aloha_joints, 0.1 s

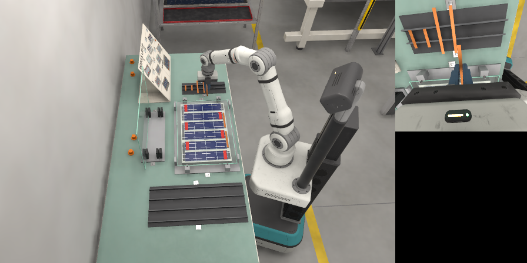R joints 29 27 97 0 55 40, 535 -269 71, 1 -1 -100, -94 -35 0, 7. Torso joints 425. Base. Camera 203 972 1322, 18 -58 -79, -95 -30 0
[0.513, 0.471, 1.695, -0.006, 0.962, 0.704, 0.06, 0.425, 0.000, 0.000, 0.000]

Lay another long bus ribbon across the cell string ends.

[0.420, 0.417, 1.785, 0.002, 0.933, 0.792, 0.04, 0.425, 0.000, 0.000, 0.000]
